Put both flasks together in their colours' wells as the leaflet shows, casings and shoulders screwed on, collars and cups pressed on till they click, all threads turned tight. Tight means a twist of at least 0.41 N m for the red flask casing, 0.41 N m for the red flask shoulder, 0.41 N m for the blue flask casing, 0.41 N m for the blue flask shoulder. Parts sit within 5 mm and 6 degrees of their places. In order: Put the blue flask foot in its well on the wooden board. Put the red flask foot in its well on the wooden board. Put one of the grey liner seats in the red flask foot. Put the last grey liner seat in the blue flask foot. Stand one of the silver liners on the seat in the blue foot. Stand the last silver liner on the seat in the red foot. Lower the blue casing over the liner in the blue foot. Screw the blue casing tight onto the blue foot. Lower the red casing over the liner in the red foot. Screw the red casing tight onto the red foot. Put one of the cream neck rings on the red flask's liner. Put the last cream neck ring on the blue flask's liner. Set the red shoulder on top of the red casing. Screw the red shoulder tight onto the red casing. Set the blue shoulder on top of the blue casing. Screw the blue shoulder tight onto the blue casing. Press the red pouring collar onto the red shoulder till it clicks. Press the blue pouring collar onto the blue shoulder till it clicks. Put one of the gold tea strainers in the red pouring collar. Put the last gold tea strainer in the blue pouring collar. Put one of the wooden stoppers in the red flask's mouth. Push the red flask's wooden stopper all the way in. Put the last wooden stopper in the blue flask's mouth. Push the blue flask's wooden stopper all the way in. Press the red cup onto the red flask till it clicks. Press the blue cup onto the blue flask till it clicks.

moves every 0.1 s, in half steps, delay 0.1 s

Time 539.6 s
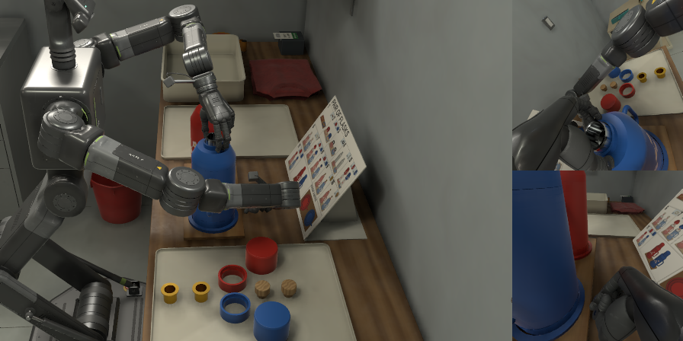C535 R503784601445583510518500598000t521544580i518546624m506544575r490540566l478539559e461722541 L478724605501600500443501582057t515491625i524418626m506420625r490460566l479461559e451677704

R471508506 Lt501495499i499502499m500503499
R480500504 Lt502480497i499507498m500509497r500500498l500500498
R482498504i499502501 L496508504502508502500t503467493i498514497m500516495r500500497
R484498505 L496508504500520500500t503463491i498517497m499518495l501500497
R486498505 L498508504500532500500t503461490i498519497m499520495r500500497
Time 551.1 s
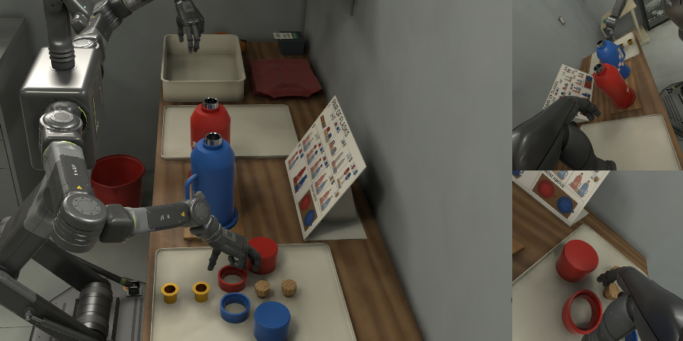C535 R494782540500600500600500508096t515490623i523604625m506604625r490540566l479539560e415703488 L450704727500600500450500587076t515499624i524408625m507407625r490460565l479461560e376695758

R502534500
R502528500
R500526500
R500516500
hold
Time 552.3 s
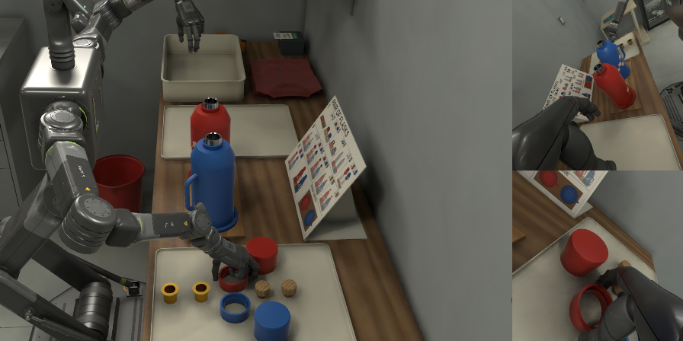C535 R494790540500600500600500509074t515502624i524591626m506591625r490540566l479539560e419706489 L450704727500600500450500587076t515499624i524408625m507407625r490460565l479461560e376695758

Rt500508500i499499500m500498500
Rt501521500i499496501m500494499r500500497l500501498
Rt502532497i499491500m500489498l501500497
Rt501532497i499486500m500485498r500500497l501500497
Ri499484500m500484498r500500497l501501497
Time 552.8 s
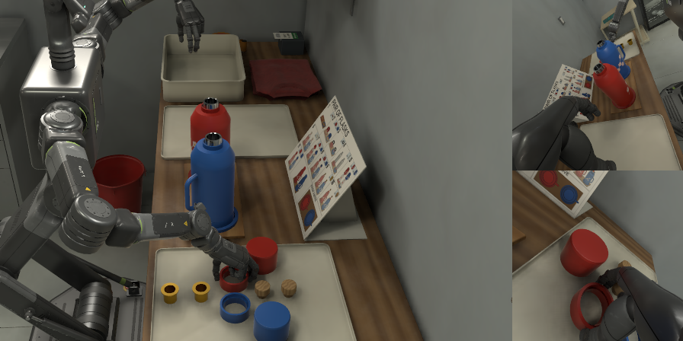C535 R494790540500600500600500508070t516506625i524591626m506591625r490540563l479539557e419706489 L450704727500600500450500587076t515499624i524408625m507407625r490460565l479461560e376695758

Rr500500497l501500498
Rr500500497l500500498
Rt502530496r500501497l500500498
hold
R500484500r500501497l500501498
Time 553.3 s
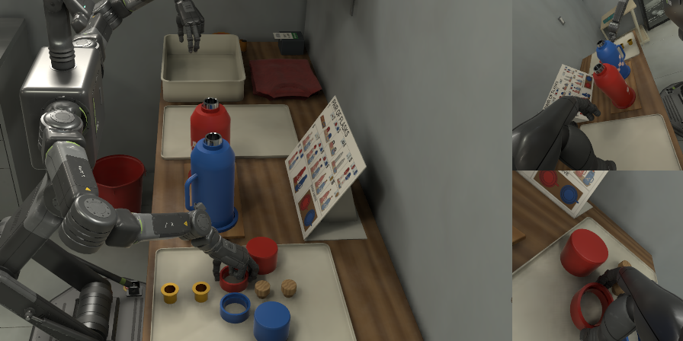C535 R494790540500600500600500508070t515505625i524590626m506590625r490540560l479540554e419706489 L450704727500600500450500587076t515499624i524408625m507407625r490460565l479461560e376695758

R500460504
R499432512
R496410524500498502500r500501499l500501499
R493402536500496502500
R492400545500496502500
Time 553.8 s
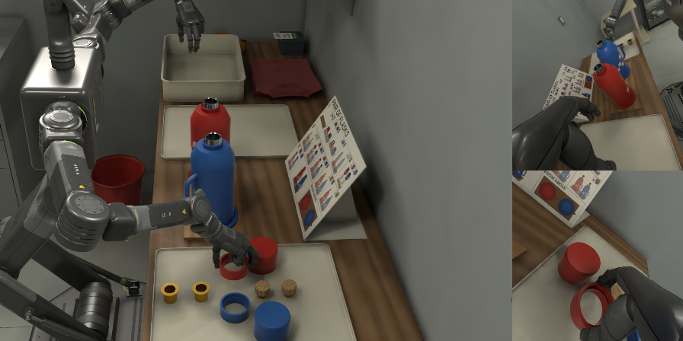C535 R494775543500600500600500509070t515506624i524591626m506590625r490541557l478541552e416701488 L450704727500600500450500587076t515499624i524408625m507407625r490460565l479461560e376695758

R493404554500496502500r499501499
R493406558500494502500
R491408559500494504500e535470515
R491410561500494504500
R491410561
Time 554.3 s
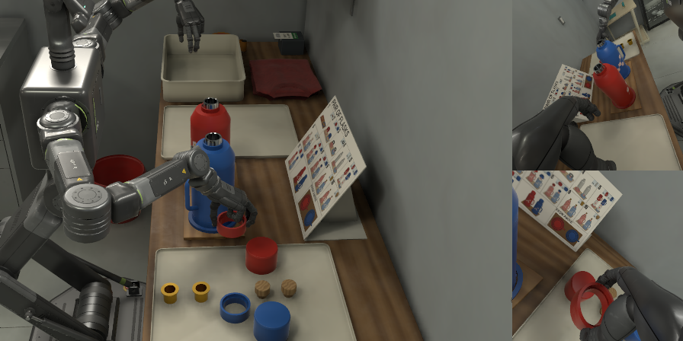C535 R491750558498600500599502514070t515506624i524591626m506590625r489542556l478541551e423695491 L450704727500600500450500587076t515499624i524408625m507407625r490460565l479461560e376695758

R491410561500496502500
R491408559500494502500
R491406561500494502500
R491410561500494504500e547450540
R491410561500494504500e544446544
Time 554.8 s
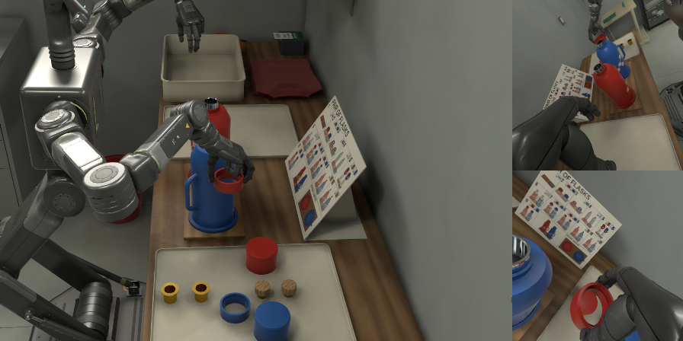C535 R489726574496600499598504518070t515506624i524591626m506590625r489542556l478541551e435685499 L450704728500600500450500587076t515499624i524408625m507407625r490460565l479461560e376695758

R490414565500494502500e544446550
R490422573500494502500e547450558
R487434585500494502500e549448566
R486452593500492504500e548452574
R484466599500492504500
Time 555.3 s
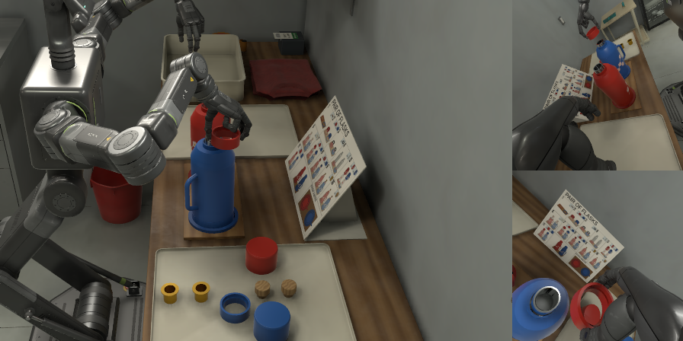C535 R485707594494600498597506524070t515506624i524591626m506590625r489542556l478541551e447672515 L450704728500600500450500587076t515499624i524408625m507407625r490460565l479461560e375695758

R483484605500490504500
R483496605500490502500
R483502605500492502500
R483502605500492504500e530480593
R481504607500490504500e524480598
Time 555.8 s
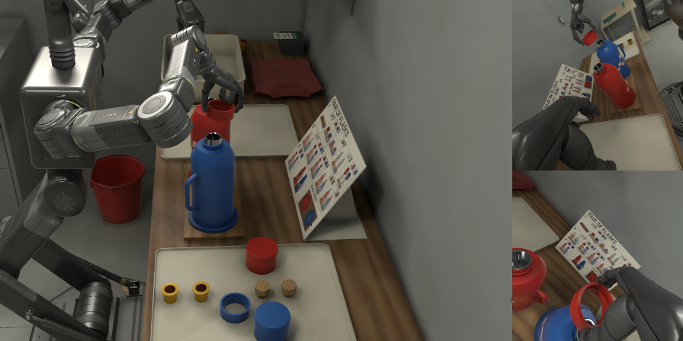C535 R481704622491600496594510531070t515506624i524591626m506590625r489542556l478541551e458665540 L450704728500600500450500586076t515499624i524408625m507407625r490460565l479461560e376695758

R483504605500490502500
R481504605500490502500
R481506603500492504500
R484508599502492504500
R487518577502494502500
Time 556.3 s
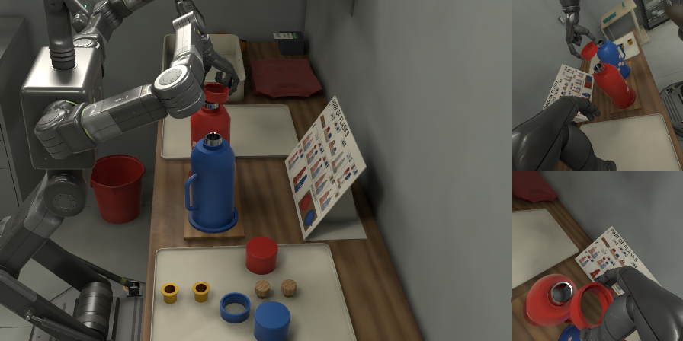C535 R476706650488599494591514539070t515506624i524591626m506590625r489542556l478541551e461664566 L450704728500600500450500587076t515499624i524408625m507407625r490460565l479461560e376695758

R492530543502496500500e502510542
R497530516e502508520
R498516500
hold
hold
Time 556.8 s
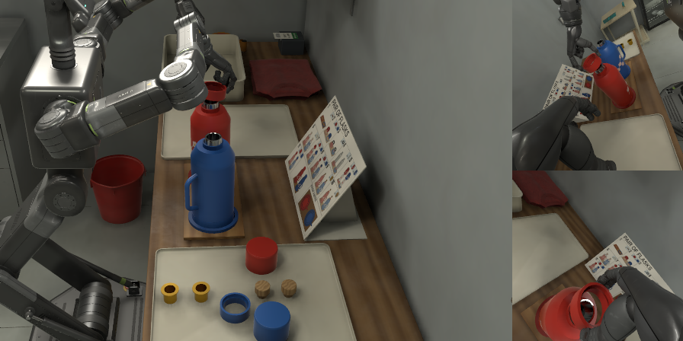C535 R475711659487599494590514541070t515506624i524591626m506590625r489542556l478541551e462665571 L450704728500600500450500587076t515499624i524408625m507407625r490460565l479461560e376695758

hold
hold
hold
R498496496
hold
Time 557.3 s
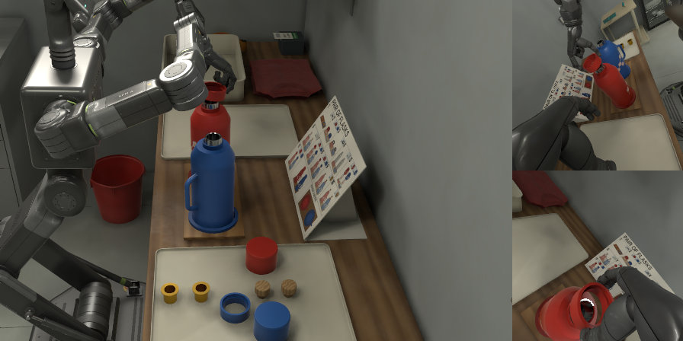C535 R475711659487599494590514541070t515506624i524591626m506590625r489542556l478541551e462665571 L450704728500600500450500586076t515499624i524408625m507407625r490460565l479461560e376695758

hold
hold
R498512498t504543492i497478499m500478496
R498526498498500500500t504546490i497476499m500476495r500501500
R498532496t504548488i497474497m500474494
R496528498i498474498
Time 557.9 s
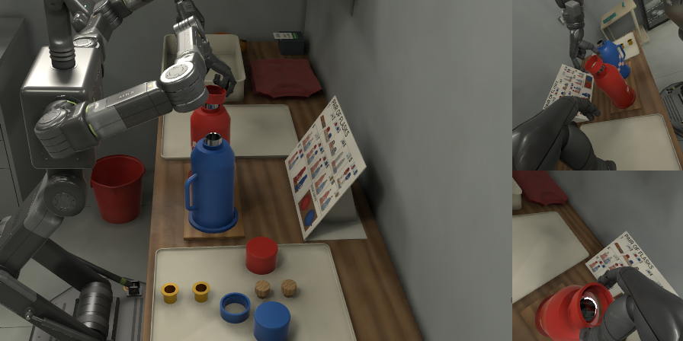C535 R475715658487599493590514541069t516506625i523590626m505590625r490543556l478541551e462667571 L450704728500600500450500587076t515499624i524408625m507407625r490460565l479461560e376695758

R496522496m501475495
R496512496i498475498
R494506496
R492504495
R492504495
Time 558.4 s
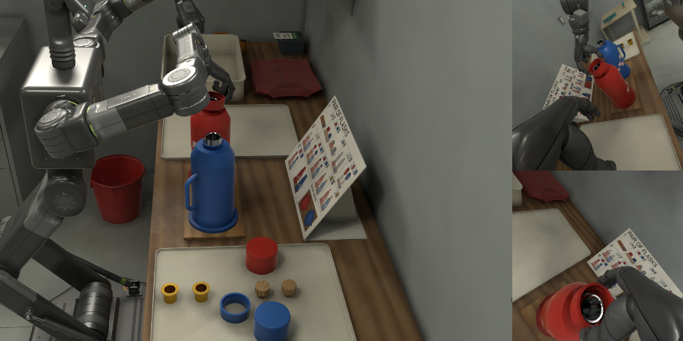C535 R474719658487599494590514541069t516506625i523590626m506590625r490543556l478541551e463669571 L450704728500600500450500587076t515499624i524408625m507407625r490460565l479461560e376695758

R494502496
R494500496503500494500
R495500494505500490500
R495502494507500487500
R494502496507500487500
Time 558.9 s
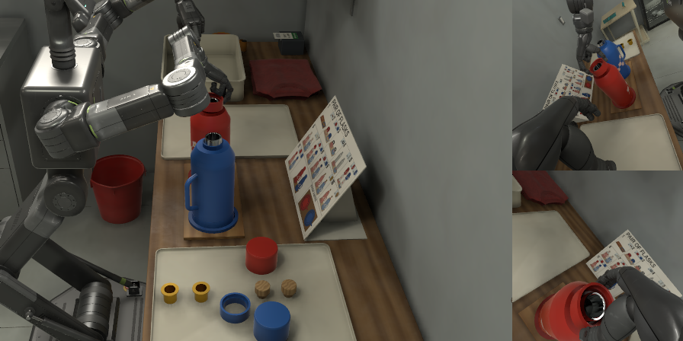C535 R473720658493600497591507541069t516506625i523590626m506590625r490543556l478541551e463669569 L450704728500600500450500586076t515499624i524408625m507407625r490460565l479461560e376695758

R496502496505500488500
R500502498503500492500
R500506498502500496500
R500510498e500500504
R498512498e500500504
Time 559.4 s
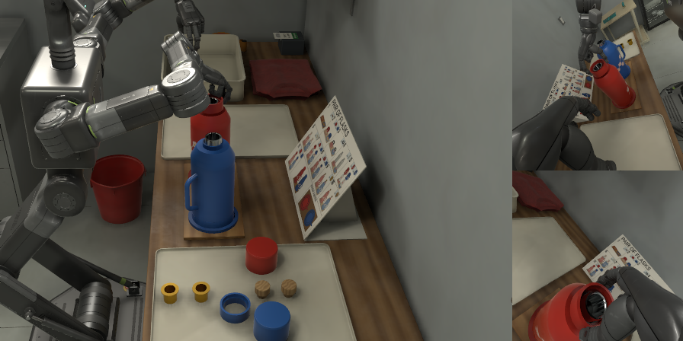C535 R473722658500600500591501542069t516506625i523590626m506590625r490543556l478541551e463669568 L450704728500600500450500587076t515499624i524408625m507407625r490460565l479461560e376695758

R498510498
R498514498
R500520498t502548488i498475498
R500524498
R500528496
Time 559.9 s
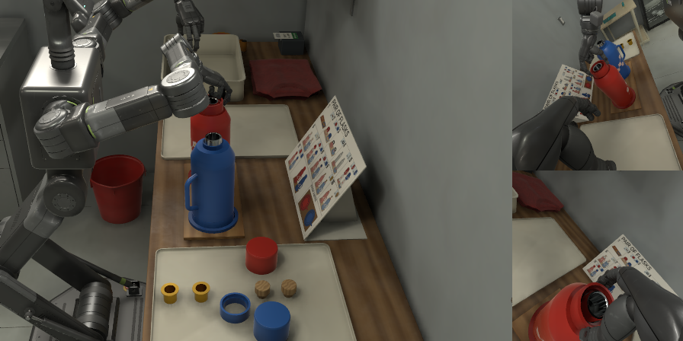C535 R473723658500600501591500541069t516505624i523589626m506589625r490543556l478541551e463669568 L449704728500600500450500587076t515499624i524408625m507407625r490460565l479461560e376695758

hold
R500526496
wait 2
R500516496
R500508496
R500500498
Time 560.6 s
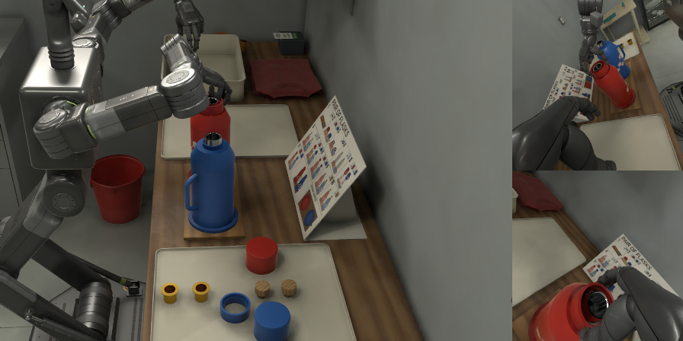C535 R473723658500600500591500541069t516505624i524589626m506589625r490543556l478541551e463669568 L449704728500600500450500586076t515499624i524408625m507407625r490460565l479461560e376695758

R498492496
R498490496
hold
hold
R498494498t502538493i499482499m500482497
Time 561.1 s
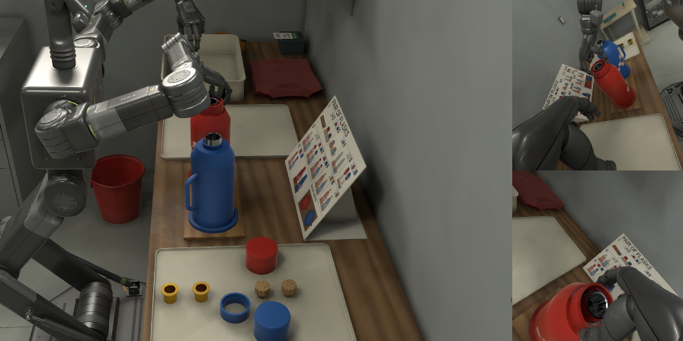C535 R473722657499600499591501542069t515505624i524589626m506589625r490543556l478541551e463669568 L450704728500600500450500586076t515499624i524408625m507407625r490460565l479461560e376695758

R498496498t501513500i500494501m500494500
Rt500499500i500501500m500501500
Rt500499500i499501500m500501500
Rt500499500i499502500m500501500
R498494498t500499500i500502500m500502500
R501472494t500495500i500505500m500505500r500499501l500499501
